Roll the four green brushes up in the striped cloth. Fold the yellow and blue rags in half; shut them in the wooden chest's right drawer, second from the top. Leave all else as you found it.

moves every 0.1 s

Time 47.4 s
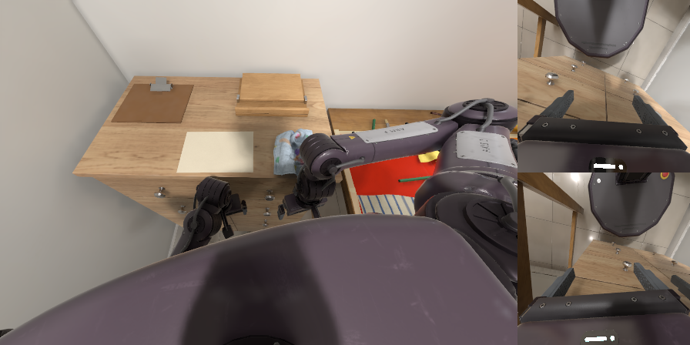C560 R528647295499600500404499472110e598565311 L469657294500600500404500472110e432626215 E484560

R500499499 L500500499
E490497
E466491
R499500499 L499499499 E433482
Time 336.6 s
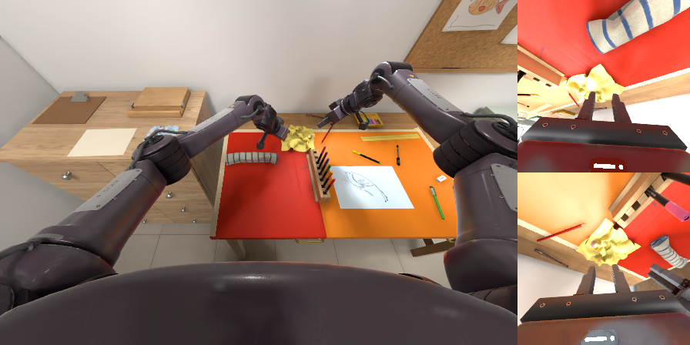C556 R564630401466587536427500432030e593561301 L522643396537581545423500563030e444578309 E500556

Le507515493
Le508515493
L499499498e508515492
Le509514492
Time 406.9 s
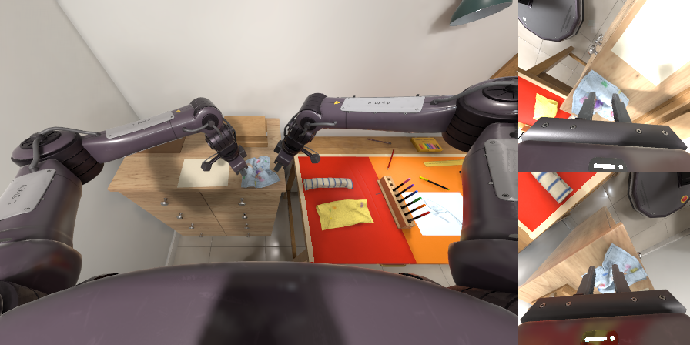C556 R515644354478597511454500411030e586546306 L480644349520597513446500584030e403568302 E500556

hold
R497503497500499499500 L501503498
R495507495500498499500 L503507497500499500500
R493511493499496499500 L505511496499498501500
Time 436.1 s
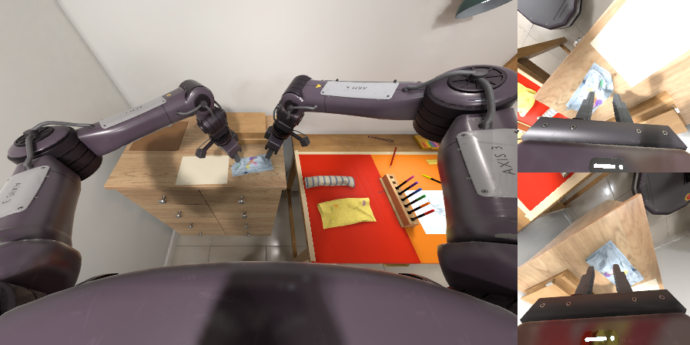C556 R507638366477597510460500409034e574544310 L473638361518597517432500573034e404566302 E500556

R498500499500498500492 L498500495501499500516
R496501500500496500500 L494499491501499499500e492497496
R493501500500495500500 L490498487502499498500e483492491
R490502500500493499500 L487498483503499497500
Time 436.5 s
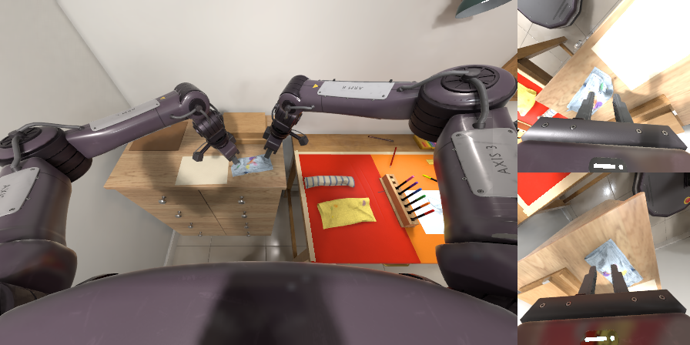C556 R505639366477597509464500407026e572544310 L470638358519596519431500572034e399564299 E500556

R488503501500491498500 L483498478503499497500
R487503502500490498500 L481498476503499496500
R487504502500490499500 L482499475504498496500
R487504501500490499500 L485502474504498496500
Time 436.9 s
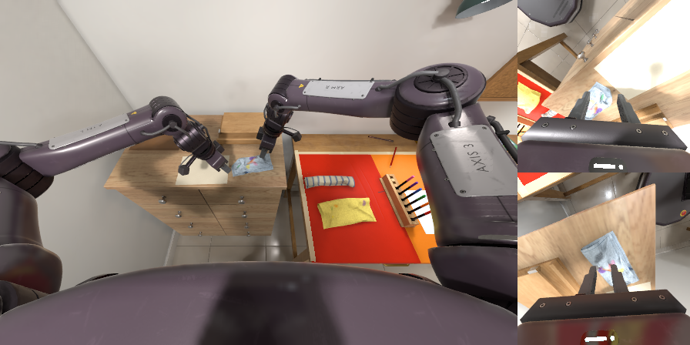C556 R499641368478597505478500402026e564545312 L462637348524594524429500571050e386565288 E500556

R489505501500490499500 L489504474504498495500
R490505501500491499500 L491507474505498495500
R491506500500491499500 L495510473506498495500
R492506500500492499500 L498513473506498495500
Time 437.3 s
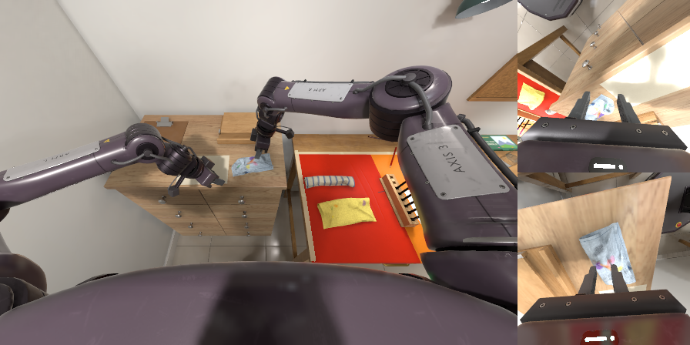C556 R494643369479598501493500400026e555547313 L458641336530590532427500568050e376566274 E500556

R492506500500493499500 L499515473506498494500
R492506500500492499500 L500516473506498494500
R493507500500492499500 L501516473506498494500
R493507499500493499500 L501515473507498494500
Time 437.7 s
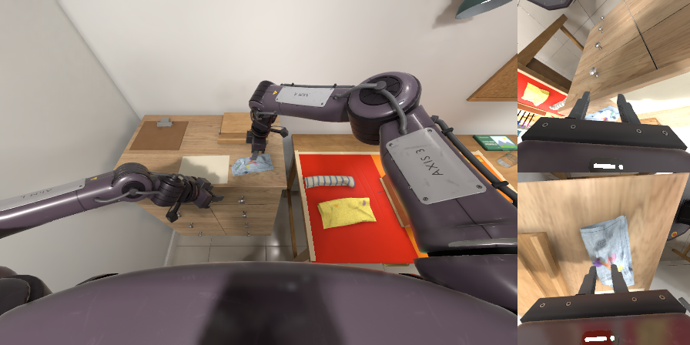C556 R490646369481598499506500400026e547549314 L458648325536584541425500566050e370566260 E500556

R494505499501494500500 L500512477506498495500
R495504499501495500500 L501510481505498496500
R497503499500496499500 L502508485504499497500
R498502499500497500500 L501505490503499498500
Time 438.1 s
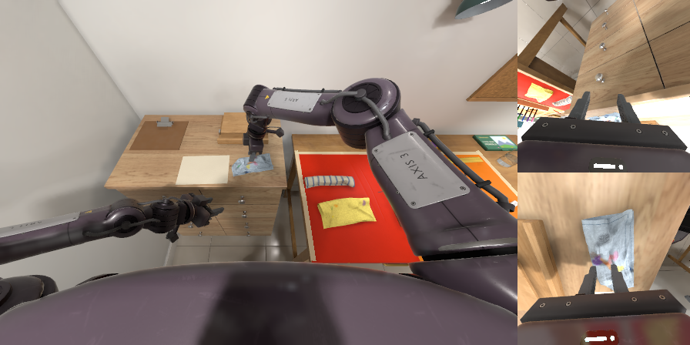C556 R487649370482598498514500401026e542551313 L458653317540578549423500564050e368565251 E500556

L500502495
hold
hold
hold
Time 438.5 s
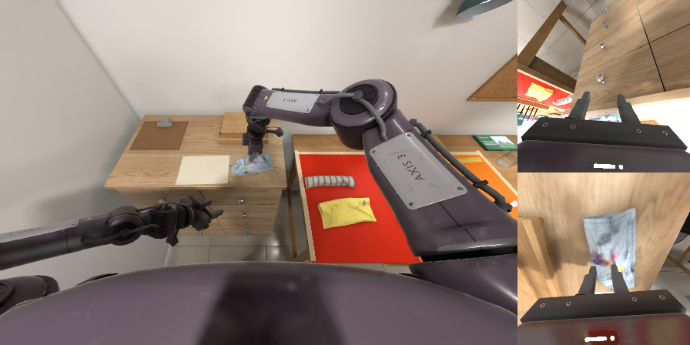C556 R487649370482598497515500401026e542551313 L457654315540577550423500563050e368565250 E500556

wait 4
R502500498
hold
hold
R501499498
R501500498
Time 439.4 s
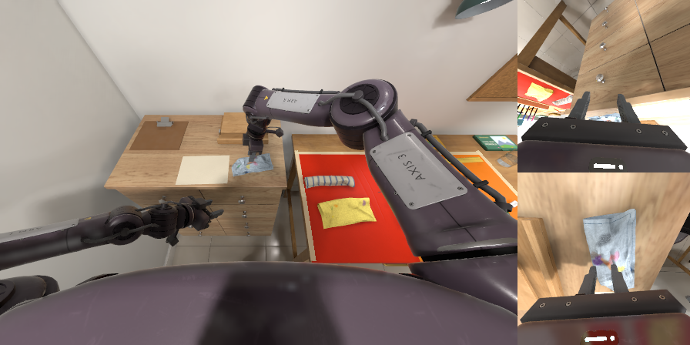C556 R487649370482598497515500401026e542551313 L457654315540577550423500563050e368565250 E500556

R501502499
R501504499500500499500
R501506499
R501506500
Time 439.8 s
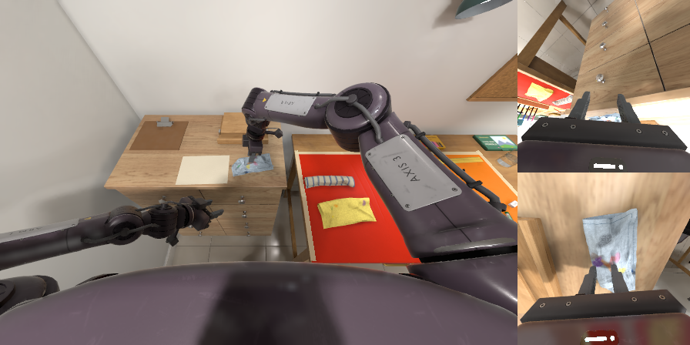C556 R487651370483598497515500401026e540553313 L457654315540577550423500563050e368565250 E500556

R501505500
hold
R502500498
hold
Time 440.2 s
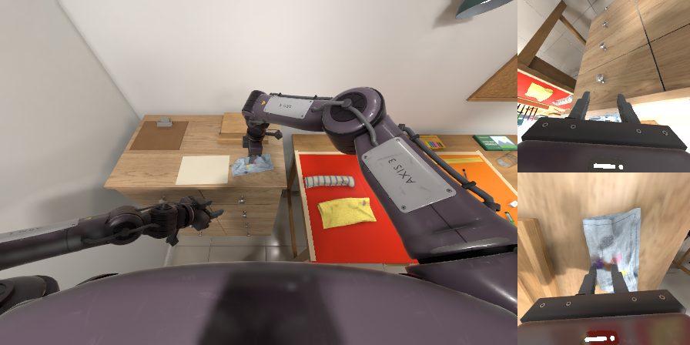C556 R487653370483598497515500401026e539554313 L457654315540577550423500563050e368565250 E500556

hold
hold
R501500498
R501501498
R501502498
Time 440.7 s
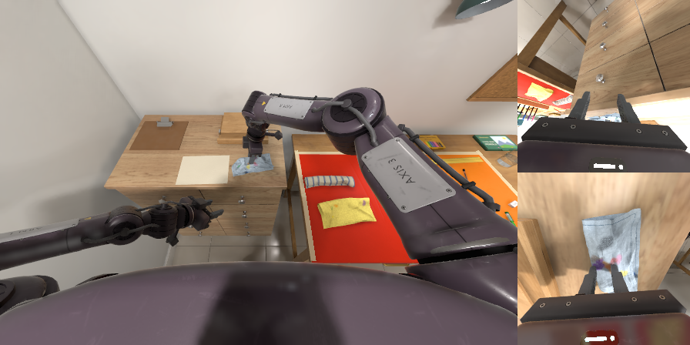C556 R487653370483598497515500401026e539554313 L457654315540577550423500563050e368565250 E500556

R501502499
R502502499
R502502498
R502502497500500500493
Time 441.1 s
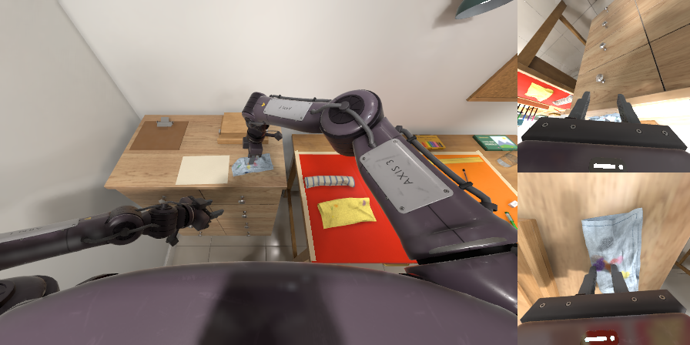C556 R487654370483598497515500401026e539555313 L457654315540577550423500563050e368565250 E500556

R502502496
R502501495500500500492
R502502494
R502502494
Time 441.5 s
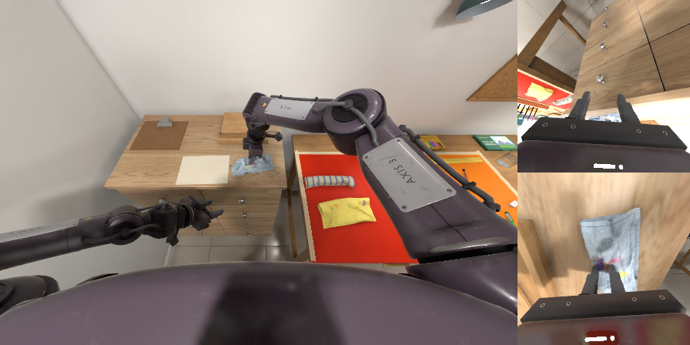C556 R487654369483598498515500401018e540555313 L457654316540577550423500563050e368565251 E500556

R502502494500500500492
R501502495
R502502495500500500496
R502501494
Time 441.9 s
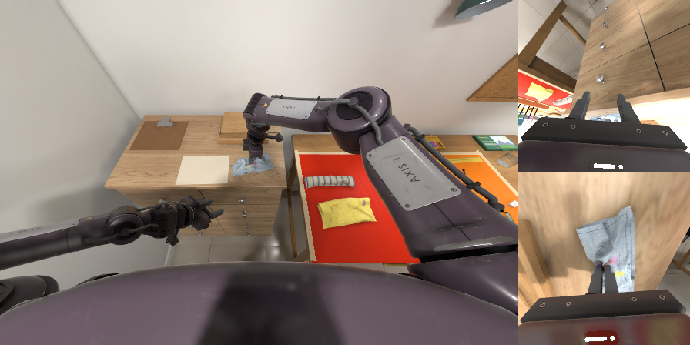C556 R488654368483599498515500401004e542554313 L457654316540577550423500563050e368565251 E500556

R502502496500500500497
R501502497
hold
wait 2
R501498498
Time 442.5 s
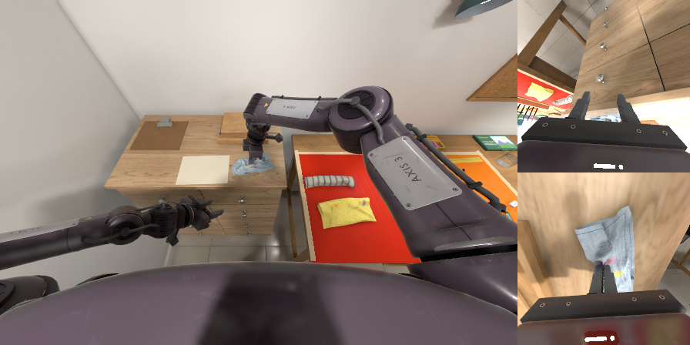C556 R488654368483599498514500401002e542554313 L457654316540577550423500563050e368565251 E500556

R501496498
R501492498
R501488498
R502486498
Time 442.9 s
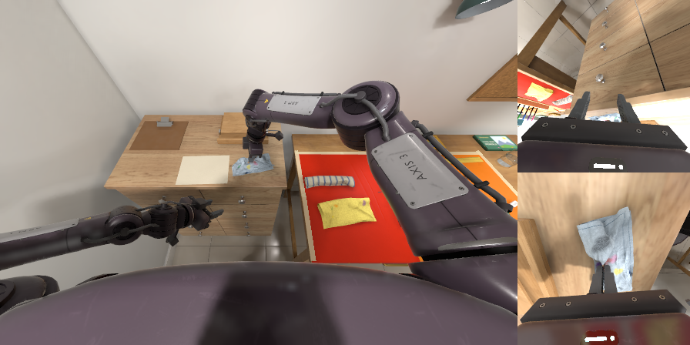C556 R488651367483599498515500401002e543552313 L457654315540577550423500563050e368565250 E500556

R501487498
R501490498
R501493498
hold
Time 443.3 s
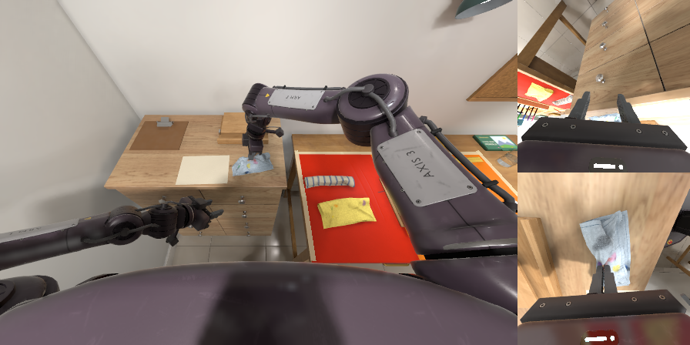C556 R487647367483599498515500401002e544549313 L457654315540577550423500563050e368565250 E500556

hold
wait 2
R501497498
R502495498
R502492498
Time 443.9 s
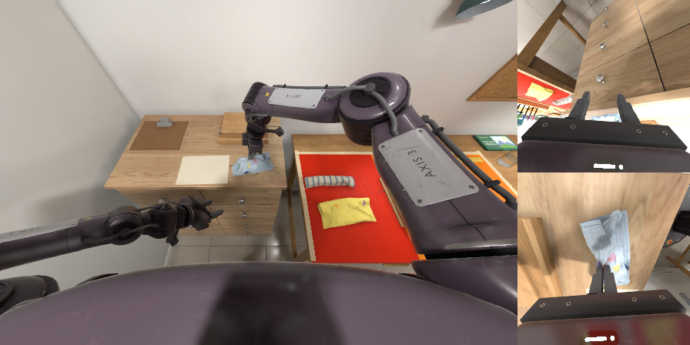C556 R488646367483599498515500401002e544548313 L457654315540577550423500563050e368565250 E500556

R501490497500501500500
R501487496
R502486496500501500500
R503485496500502500500
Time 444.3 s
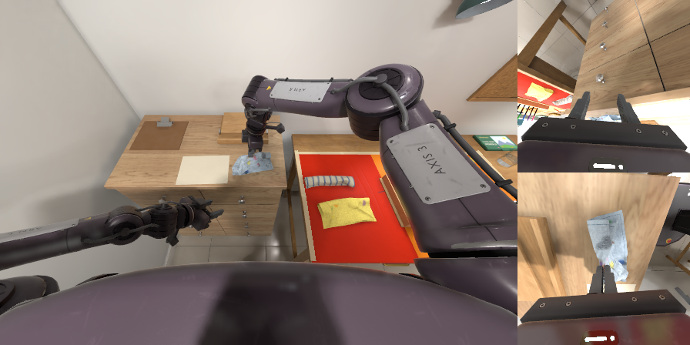C556 R488641367483599498513500401002e546545313 L457654315540577550423500563050e368565250 E500556

R502486494499502501500
R503486493499502501500
R503487492500502500500
R503487491500502500500
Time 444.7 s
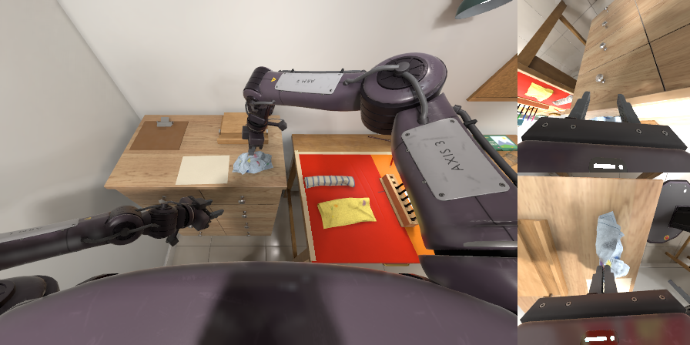C556 R488635364483598498510500401002e550542313 L457654315540577550423500563050e368565250 E500556

R504488491500502501500
R504489490500502501500
R505489490500503501500
R504489491
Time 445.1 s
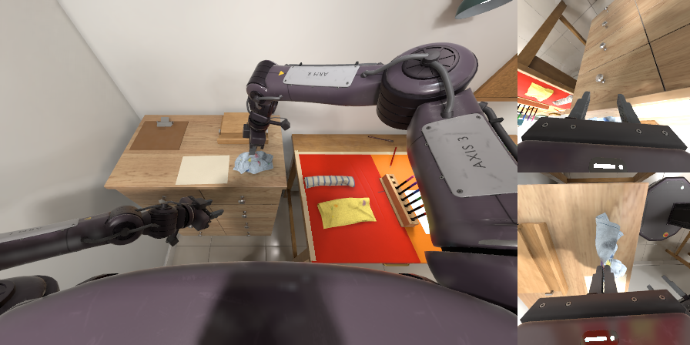C556 R490630361481598499506500400002e556539313 L457654315540577550423500563050e368565250 E500556

R503492492500501500500
R502494494500501500500
R501495496
R502497498500501500500
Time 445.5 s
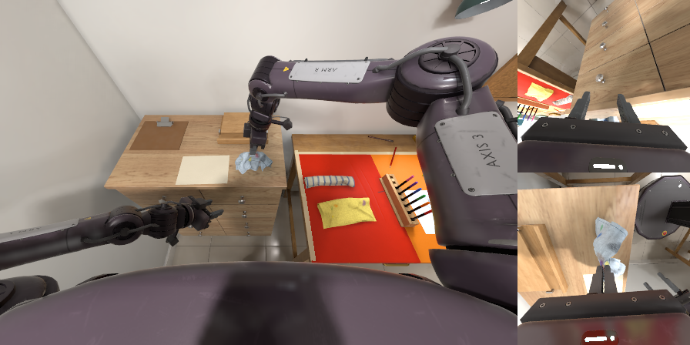C556 R490627358481598499505500400002e559537312 L457654315540577550423500563050e368565250 E500556

hold
hold
hold
hold
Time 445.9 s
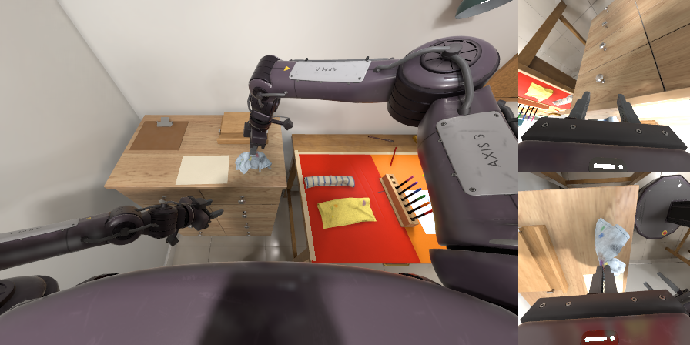C556 R490627358481598499504500400002e559537312 L457654315540577550423500563050e368565250 E500556

hold
hold
hold
hold
